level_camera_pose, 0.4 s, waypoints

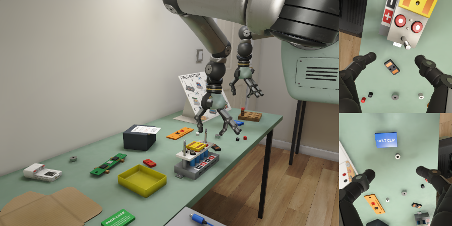R 382 250 1243, 0 100 1, 68 0 -73, 66, tips 0 -43 141, 23 103 129, 0 41 143, -23 103 129. L 161 317 872, -5 99 -12, -92 0 40, 63, tips 0 42 145, 23 -102 129, 0 -39 146, -23 -103 129. Base. Camera 428, 0 27 96, 100 1 0
R596563561500600501568500427066t500500500i500500500m500500500r500500500 L540579468495599488408500540063t500500500i500500500m500500500r500500500 B500500500

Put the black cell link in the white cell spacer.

R595562561500600501568500427066t500501500 L545583476495600496437500578063
